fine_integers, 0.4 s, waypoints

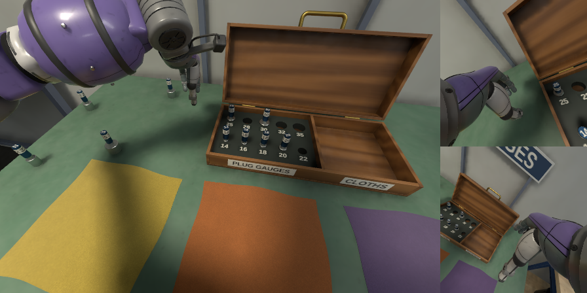R 390 -352 403, 0 0 -100, 100 0 0, 96, tips 15 -12 123, 21 106 124, 4 106 125, -13 107 122. L 593 144 117, 1 0 -100, -98 -18 -1, 42, tips 15 -18 125, 21 -75 126, 4 -75 126, -13 -76 122. Base. Head 9 49. Camera 184 12 386, 65 10 -75, 15 -99 0
39016,-35163,40288,-22208,-22205,-3,9600,1493,-1204,12306,2112,10564,12424,394,10632,12533,-1255,10667,12163,59305,14387,11726,-24118,20097,-153,4200,1482,-1830,12454,2111,-7538,12573,387,-7523,12572,-1284,-7574,12187,0,0,0,1515,8496

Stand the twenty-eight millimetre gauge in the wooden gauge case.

39024,-35169,40278,-22213,-22206,13,9600,1492,-1200,12307,2113,10562,12425,393,10631,12533,-1256,10666,12164,60500,30590,11739,-24852,19158,-68,4211,1492,-1832,12455,2107,-7532,12575,389,-7541,12577,-1282,-7579,12184,5,-2,0,1515,8492
